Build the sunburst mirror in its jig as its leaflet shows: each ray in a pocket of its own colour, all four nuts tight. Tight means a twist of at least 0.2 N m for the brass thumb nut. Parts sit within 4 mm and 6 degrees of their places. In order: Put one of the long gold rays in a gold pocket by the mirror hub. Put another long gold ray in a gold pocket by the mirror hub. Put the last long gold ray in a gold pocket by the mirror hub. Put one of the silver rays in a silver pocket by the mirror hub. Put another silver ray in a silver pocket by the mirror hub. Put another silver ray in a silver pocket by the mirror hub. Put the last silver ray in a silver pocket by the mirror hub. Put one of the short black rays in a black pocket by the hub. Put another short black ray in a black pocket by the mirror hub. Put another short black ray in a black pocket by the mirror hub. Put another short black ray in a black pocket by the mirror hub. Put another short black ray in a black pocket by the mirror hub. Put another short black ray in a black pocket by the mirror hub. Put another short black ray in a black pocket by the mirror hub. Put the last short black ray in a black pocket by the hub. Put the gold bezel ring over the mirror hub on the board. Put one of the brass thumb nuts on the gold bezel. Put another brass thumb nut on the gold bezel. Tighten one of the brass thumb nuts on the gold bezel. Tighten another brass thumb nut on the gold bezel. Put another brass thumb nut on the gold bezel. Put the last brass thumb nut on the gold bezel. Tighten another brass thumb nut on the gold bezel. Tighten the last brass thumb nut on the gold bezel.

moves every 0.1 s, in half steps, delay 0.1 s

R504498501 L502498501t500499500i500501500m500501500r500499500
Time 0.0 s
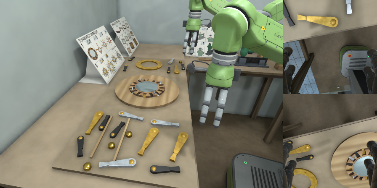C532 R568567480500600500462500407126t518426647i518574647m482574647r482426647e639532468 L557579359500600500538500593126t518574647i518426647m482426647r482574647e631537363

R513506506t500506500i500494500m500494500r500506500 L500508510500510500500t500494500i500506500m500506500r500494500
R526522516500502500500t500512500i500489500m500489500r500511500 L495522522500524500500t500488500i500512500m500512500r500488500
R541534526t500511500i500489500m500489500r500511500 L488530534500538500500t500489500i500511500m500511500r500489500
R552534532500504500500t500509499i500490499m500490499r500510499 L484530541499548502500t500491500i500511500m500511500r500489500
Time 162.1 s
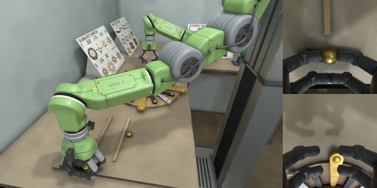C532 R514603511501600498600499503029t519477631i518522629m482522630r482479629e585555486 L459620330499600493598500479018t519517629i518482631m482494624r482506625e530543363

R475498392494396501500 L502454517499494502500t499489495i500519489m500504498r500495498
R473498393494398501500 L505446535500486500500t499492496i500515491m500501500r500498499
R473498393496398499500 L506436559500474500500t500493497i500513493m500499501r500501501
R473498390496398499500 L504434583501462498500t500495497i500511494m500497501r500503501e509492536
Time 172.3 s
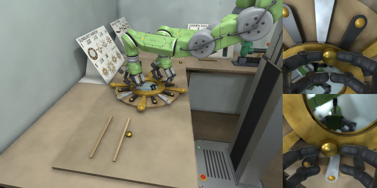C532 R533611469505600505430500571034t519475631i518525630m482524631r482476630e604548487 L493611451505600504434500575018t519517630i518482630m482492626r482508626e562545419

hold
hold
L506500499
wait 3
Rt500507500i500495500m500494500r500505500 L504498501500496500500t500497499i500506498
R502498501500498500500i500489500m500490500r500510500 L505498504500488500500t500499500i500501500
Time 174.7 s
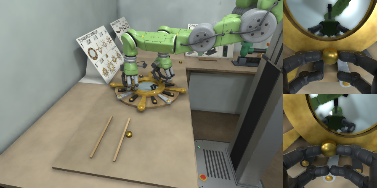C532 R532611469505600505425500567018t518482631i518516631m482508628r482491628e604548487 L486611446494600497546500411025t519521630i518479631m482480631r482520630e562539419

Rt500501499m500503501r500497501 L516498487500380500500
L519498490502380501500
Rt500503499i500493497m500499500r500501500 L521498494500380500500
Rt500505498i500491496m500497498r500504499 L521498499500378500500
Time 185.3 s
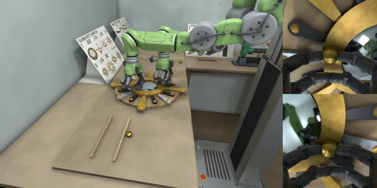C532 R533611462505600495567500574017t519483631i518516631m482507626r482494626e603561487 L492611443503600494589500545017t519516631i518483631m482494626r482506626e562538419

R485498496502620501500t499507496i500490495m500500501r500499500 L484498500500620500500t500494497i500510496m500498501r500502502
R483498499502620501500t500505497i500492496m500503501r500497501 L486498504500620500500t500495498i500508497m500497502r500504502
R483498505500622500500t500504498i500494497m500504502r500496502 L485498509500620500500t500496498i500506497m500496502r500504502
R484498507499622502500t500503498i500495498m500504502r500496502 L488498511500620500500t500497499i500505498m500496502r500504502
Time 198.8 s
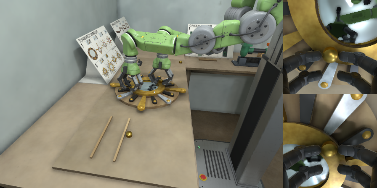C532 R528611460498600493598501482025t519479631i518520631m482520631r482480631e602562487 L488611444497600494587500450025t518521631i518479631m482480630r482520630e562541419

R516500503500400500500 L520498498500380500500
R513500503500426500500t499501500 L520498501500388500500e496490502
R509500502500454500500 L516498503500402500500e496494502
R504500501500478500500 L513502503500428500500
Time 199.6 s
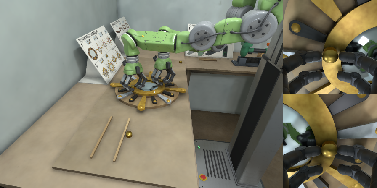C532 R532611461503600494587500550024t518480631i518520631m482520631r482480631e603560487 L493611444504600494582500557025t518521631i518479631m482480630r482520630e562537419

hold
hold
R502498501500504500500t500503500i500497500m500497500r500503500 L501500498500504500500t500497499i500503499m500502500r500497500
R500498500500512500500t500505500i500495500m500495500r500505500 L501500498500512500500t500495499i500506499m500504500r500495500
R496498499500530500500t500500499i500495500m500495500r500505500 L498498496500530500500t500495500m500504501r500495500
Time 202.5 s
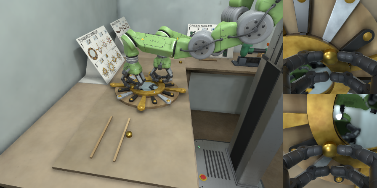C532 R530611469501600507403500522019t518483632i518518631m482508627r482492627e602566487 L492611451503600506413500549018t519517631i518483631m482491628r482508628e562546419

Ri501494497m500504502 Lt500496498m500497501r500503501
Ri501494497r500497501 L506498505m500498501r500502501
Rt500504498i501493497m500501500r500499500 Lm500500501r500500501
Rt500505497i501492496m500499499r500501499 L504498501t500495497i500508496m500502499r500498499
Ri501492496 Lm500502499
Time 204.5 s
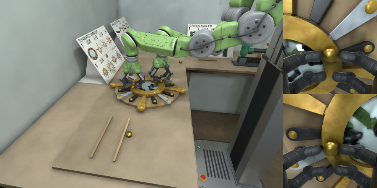C532 R528611470498600507406500466028t519478631i518522631m482514628r482486628e602565487 L490611453500600507400500498027t519522631i518479631m482486628r482513628e563545419

R490500490500400500500i500499500m500503501r500497501 L488498493499398502500t500499500i500501500m500495502r500505502
R493500489500410500500t500501500i500498500m500504501r500496501 L491498492500408500500t500498500m500496502r500505502
R496500492499430502500t500502500m500504502r500496502 L494500495500430500500
R498498496499456502500 L497500495500456500500m500498501
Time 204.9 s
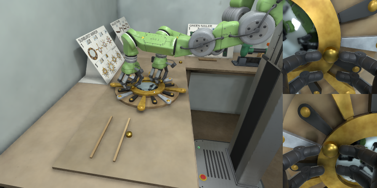C532 R525611467494600504449500414027t519478631i518521631m482518629r482482629e601565487 L487611451495600506425500434026t519521631i518479631m482481630r482518630e562543419

R500500497500478500500t500501500i500499500r500498501 L500500497500478500500
Lr500501501
hold
hold
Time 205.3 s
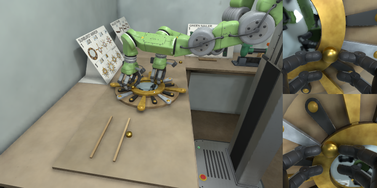C532 R525611467494600503463500407025t519480631i518521631m482519630r482480630e601565487 L487611451495600505436500424025t519521631i518480631m482480631r482520631e562543419

Rt500504499i500496499m500497500r500503500 Lt500496500i500504500m500503500r500497500
R503498500t500506499i500495499m500495500r500505500 Lt500494500i500505500m500505500r500495500
R503498500500498500500i500499500 L504498498500498500500i500501500m500505500r500495500
Rt500499500m500495500r500505500 Lt500501499i500500499m500505500r500495500
Rm500495500r500505500 L503500500m500505500r500495500
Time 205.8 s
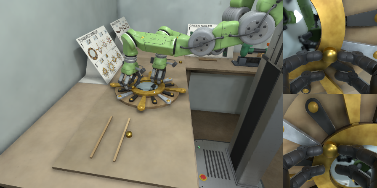C532 R525611467494600503463500407021t519483631i518520631m482515630r482484630e602565487 L487611450495600505436500423021t519518632i518480632m482485631r482515631e562543419

Rm500495500r500505500 Lm500505500r500495500
Rm500495500r500505500 Lm500505500r500495500
Rm500495500r500505500 Lm500505500r500495500
Rm500495500r500505500 Lm500505500r500495500
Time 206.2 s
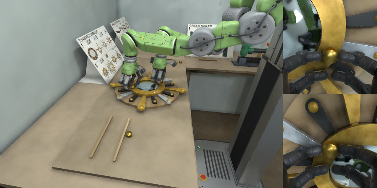C532 R525611467494600503463500407023t519481631i518520631m482509630r482490630e602565487 L487611450495600505436500423023t519520630i518480631m482490631r482509631e562543419

R503498500502502501500m500496500r500505500 L503498500499502502500t500498500m500503500r500498500
R503498503502514501500t500505498i500494497m500496497r500504497 L504498501499514502500t500492497i500510495m500508494r500492494
R505498504500526500500t500512494i500485492m500488491r500512491 L506498502500526500500t499487494i500519490m500515488r500484488
R505498504499532502500i500484491m500487490r500513490 L505498504500532500500t499488493i500518490m500515488
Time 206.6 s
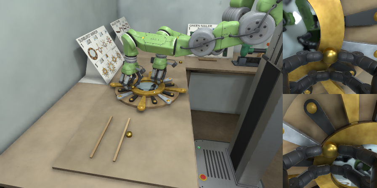C532 R525611467494600504457501410020t519482631i518519631m482506630r482494630e602565486 L487612451495600504431499427019t519518630i518482630m482494629r482506630e562543419

R505498504499532502500i500485492m500488492r500512492 L505496504500532500500t500486493i500519490m500517489r500483489
R505496504500530500500t500510495i500484492m500486492r500513492 L505494504500530500500t501485492i500521489m500518488r500482488
R505496504500530500500t500512494i500481491m500484490r500515490 L506494502500530500500t501484490i500523486m500520486r500480485
R505496504500532500500t500514493i500479489m500482488r500518488 L507496503500532500500t500483489i500525484m500521484r500478483
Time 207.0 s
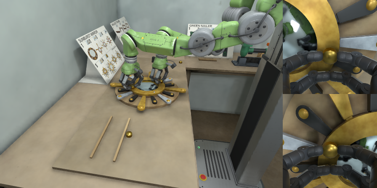C532 R526612468494600505438500421018t519484630i518518630m482506630r482494629e602565487 L488612451496600506417500444018t519516631i518482630m482495629r482505629e562543419

R505496504500532500500t500516490i500477486m500480485r500520485 L509496502500532500500r500478484
R505498504500532500500t500517489i500475484m500479484r500521484 L507496501500532500500
R505498504500532500500i500474483m500479483 L507496501500532500500
R505496504500532500500 L507496501499532502500
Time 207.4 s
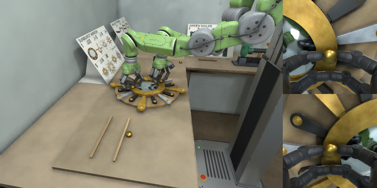C532 R526612468495600506423500437018t519484631i518518631m482505629r482495629e602565487 L488612452498600507407500464018t520516630i518482630m482495629r482505629e562544419

R505496504500532500500 L507496501499532502500
R505498504500534500500 L507496501500532500500
R505498504500534500500 L507496501500532500500
R505498504500534500500 L507496501500532500500
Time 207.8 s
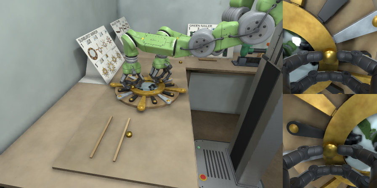C532 R527612469497600507410500456018t519484631i518518631m482505629r482495629e602565486 L490612452499600507401500486018t520516631i518482630m482495629r482505629e562544419

R505498504500530500500 L507496501500530500500
R503498503500520500500 L506498502500520500500
R502498504500510500500
hold
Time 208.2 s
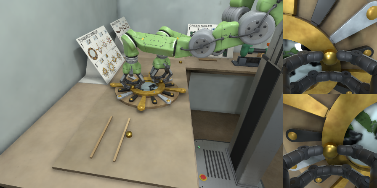C532 R528611469498600507404500470018t519484631i518518631m482505629r482495629e602565486 L490611451500600508400500502018t520516631i518483630m482495629r482505629e562544419

hold
Rt500509495i500486493m500488493r500512493 L503496505t499491495i500514494m500512493r500488493
R499496507t500501500i500499500m500499500r500501500 Lt500501500i500501500m500501500r500499500
R499496507500500500500t500499500i500501500m500501500r500499500 L502498507i500499500m500499500r500501500
Rt500498500i500502500r500499500 L502498507499498502500t500502500i500498500m500499500
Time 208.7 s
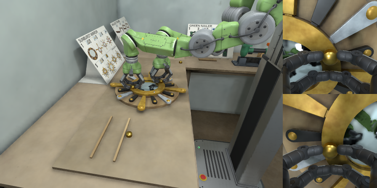C532 R528611469498600507404500471020t519483632i518519631m482506630r482494630e602565486 L490611452500600508400500503019t520518632i518482631m482494630r482506630e562544419

Rt500498499i500502500m500501499r500499499 Lt500502499i500498499m500499499r500501499
Rt500498499i500502499m500502499r500498499 L503498503498500499500t500502499i500498499m500498499r500502499
Rt500494499i500507499m500512500r500488500 Lt500506499i500493499m500489500r500511500
Rt500497500i500505500m500513501r500488501 L503498500500502500500t499504500i500494500m500488501r500513501
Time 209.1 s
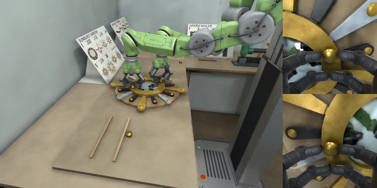C532 R528611470498600507404500471026t519480631i518522631m482508629r482491629e602565487 L490611453500600507400500503025t520521631i518479630m482491629r482508629e562544419

Rt500500499i500502500r500490501 Lt499501500i500497500m500490501
Rt500502500i500498500 Lt499497500i500502501
Ri500496500m500502500 L503498500500498500500i500504500
Ri500496500 Li500504500r500501500
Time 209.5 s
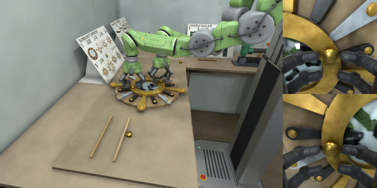C532 R528611470498600507404500471030t519478631i518524631m482520631r482480630e602565487 L490611452500600507400500503030t519522631i518476631m482480630r482520631e562544419

Lm500499500
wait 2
R501500498t500505500i500495500m500495500r500505500 L501498498t500495500i500505500m500505500r500495500
L500498497
R501500498499498502500t500504500i500498500m500495500r500505500 L501498498500498500500t500501500i500505500m500505500r500495500
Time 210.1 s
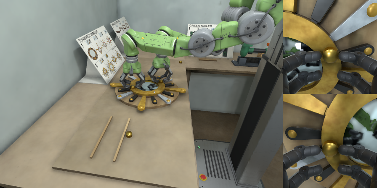C532 R528611470498600507404500471024t519480631i518520631m482520631r482480630e602565487 L490611452500600507400500502024t519520631i518480631m482480630r482520631e562544419

Rt500498499i500501499m500495500r500505500 Li500500499m500505500r500495500
Rm500495500r500505500 Li500500499m500505500r500495500
Rm500495500r500505500 L501500498m500505500r500495500
Rm500495500r500505500 Lm500505500r500495500
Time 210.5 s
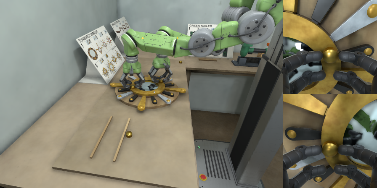C532 R528611469497600507405499470024t519480631i518520631m482513631r482487630e602565487 L490611452500600507400500501024t519521631i518481631m482487630r482513631e562544419

Rm500495500r500505500 L501498498m500505500r500495500
R503498500m500495500r500505500 Lm500505500r500495500
R503498500500502500500t500502500m500498500r500502500 L503498500500502500500m500505500r500495500
R504498501500514500500t500509497i500490496m500491494r500508494 L504498501500514500500t500492497i500509496m500507495r500492495
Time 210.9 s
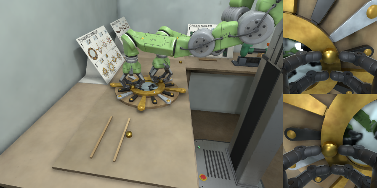C532 R528611469497600507405499470024t519479630i518520630m482507631r482493631e602565487 L490611452500600507400500501024t519521631i518480631m482492631r482507631e562544419

R507498501500526500500t500515493i500481490m500483487r500517487 L506498499500526500500t500485493i500518490m500515488r500484488
R507498501500532500500t500518490i500475485m500478482r500522482 L506498499499532502500t500484491i500521487m500518485r500482484
R506498499500532500500r500522484 L507496498499534502500t499486492r500482486
R506498499500534500500t499517490i500475485m500478484 L508496499500534500500t499484491i500524486m500520486r500480485
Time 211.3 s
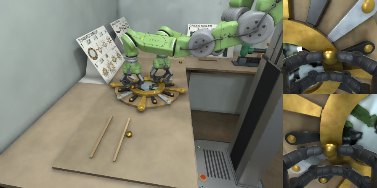C532 R528612469499600507401500485019t519483630i518518629m482505629r482495628e602566487 L491612452501600507401500517019t519517630i518482630m482494629r482505629e562544419

R507498501500534500500i500476486 L508496499500532500500t500483491i500525485m500522485r500478484
R506496502500532500500 L507496501500532500500t501483490
R506496502500532500500 L508496499500532500500
R506496502500534500500 L508496499500532500500m500521484
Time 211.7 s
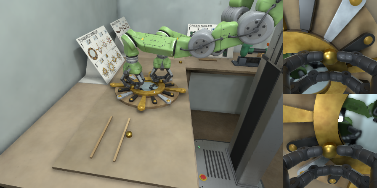C532 R529612469500600507400500508017t518483631i518517629m482505629r482495629e602566486 L492612451503600506408500539017t519516630i518483630m482495629r482505629e562545419

R507496501499534502500 L507496498500532500500
R506496499499534502500 L507496498499532502500
R506496499500530500500 L506498499499532502500
R503498500500520500500 L506498502500522500500
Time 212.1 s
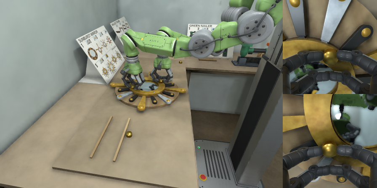C532 R531612469502600507405500531018t517483631i518517630m482505629r482495629e602566487 L493611451504600506419500559017t520517631i518483630m482495629r482505630e562545419

R501498498
Rt501518488r500522484 L505498504
hold
Rt501514491i499481489m500483488r500517488 Lt498486491i500519489m500517489r500483488
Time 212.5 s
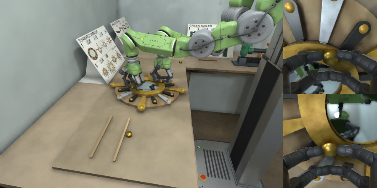C532 R531612469502600507408500538018t517483631i518517630m482505629r482495629e602566487 L493611450505600505425500566017t520516631i518483631m482495629r482505630e562545419

R501498498500504500500t501505497i500493497m500493496r500506496 Lt499495498i500507497m500506497r500493497
Rt500499500i500500501m500499500r500499500 Lt500501500i500500501m500500501r500500501
Rt500499500i500501500m500501500 L506498505500504500500i500499500m500499500r500501500
R503498500500504500500t500498500i500502500m500502500r500499500 Lt500502499i500498500m500499499r500501499
Rt500498499i500502499m500502499r500499499 Lt500502499i500498499m500498499r500502499
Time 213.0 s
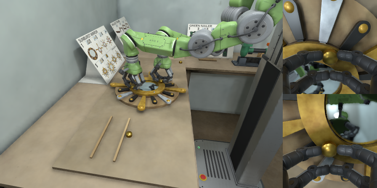C532 R531611469503600506408500540021t517481632i518518631m482506630r482493630e602566487 L493611451505600505425500567020t520518632i518482631m482493631r482507631e562545419

Rt500495499i500506499m500507499r500494499 Lt500505499i500495499m500493499r500507499
Rt500491500i500511500m500517501r500484501 L503500500499502502500t500510500i500489499m500484500r500517500
R502500501500502500500t501494500i500508500m500516501r500484501 Lt499507501m500485501
Rt501499500i500503500r500489501 Lt499501500i500496500m500489501
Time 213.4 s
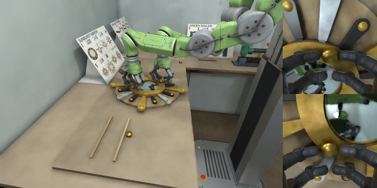C532 R531611469503600506409500541033t517475631i518525630m482514630r482486629e602566487 L493611451505600505426500568032t520524631i518476631m482486629r482514630e562545419

Ri500498500 L503498500t499498499i500502500
Ri500497500 Li500504500r500502500
hold
R503498500500498500500t500505499i500498500m500497500r500503500 L503498500500498500500t500496500m500503500r500497500
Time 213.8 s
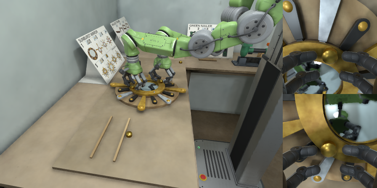C532 R531612469503600506409500542036t518474631i518526630m482525630r482476630e602566487 L493611451504600505427500568036t519525631i518473630m482475630r482524630e562545419

R500498500500486500500t500503500i500498500m500499500r500501500 L502498501500486500500i500505500m500504500
R497498503500468500500t500504498i500494498m500494498r500506498 L500498503500470500500t500501500i500501500m500501500r500499500
R495498503500450500500t500501500i500498500m500498500r500502500 L496498505502450501500t500497498i500507497m500506497r500494497
R493498502500436500500t500501499i500496499m500496499r500504499 L493498505502436501500t500499500i500502500m500501500r500499500
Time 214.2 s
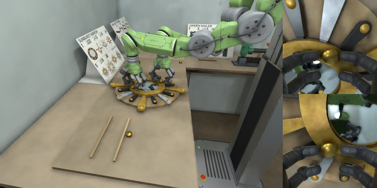C532 R530611469502600507405500532029t518478630i518523630m482522630r482478630e602566487 L493611451504600505420500560030t519523631i518477630m482478630r482522630e562545419

R492498501500428500500t500507497i500488495m500488495r500512495 L492498504500428500500t500497499i500505498m500505498r500495498
R493498499500432500500t500500501i500499500m500498500r500501500 L492498504500432500500t500493497i500512495m500512495r500488495
R496498499500458500500i500503502m500504502r500496502 L495496503500458500500t500499500i500501500m500501500r500499500
R500498500499484502500 L499496502500484500500t500502502i500497503m500494503r500505503
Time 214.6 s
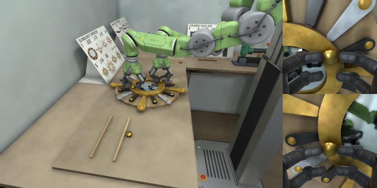C532 R528611470499600507401500484021t518481629i518518628m482514627r482486627e601565487 L491612452501600507401500516021t519519629i518482628m482485628r482516628e562544419

Ri500502502 Lt500503502i500496503m500492504r500508504
Ri500500501
Li500499500
Lt500499500i500501500
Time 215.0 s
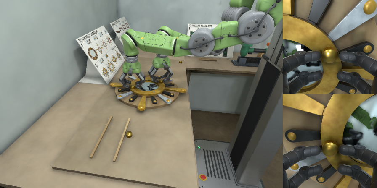C532 R528611470498600506403500477027t518479631i518521631m482521630r482480630e602565487 L490611452501600507400500509027t519522631i518478631m482480630r482520630e562544420

L504500498t500499500
hold
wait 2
R503500497t500506500i500495500m500495501r500504501 Lt500495500i500506500m500505500r500495500
R503500497500498500500 L500498500500498500500
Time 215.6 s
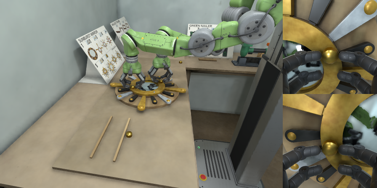C532 R528611470498600506403500477026t518478631i518521631m482521630r482480630e602565487 L491611452501600507400500509025t519521631i518479631m482479631r482521630e562544419

R503500497t500505500i500497500m500495500r500505500 Lt500501500i500503500m500505500r500495500
Rt500499499i500500499m500494499r500505499 Li500500499m500505500r500495500
Rm500494500r500505500 Lm500505500r500495500
Rm500495500r500505500 Lm500505500r500495500
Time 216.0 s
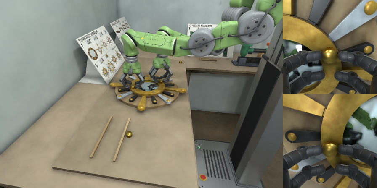C532 R528611469498600506403500476022t518482631i518520632m482515631r482485631e602565487 L491611452501600507400500508023t519520631i518481632m482485631r482515631e562544420

R501498498m500495500r500505500 Lm500505500r500495500
Rm500495500r500505500 Lm500505500r500495500
Rm500495500r500505500 Lm500505500r500495500
R502498501500502500500m500496500r500505500 L503498500500502500500t500497500m500502500r500498500
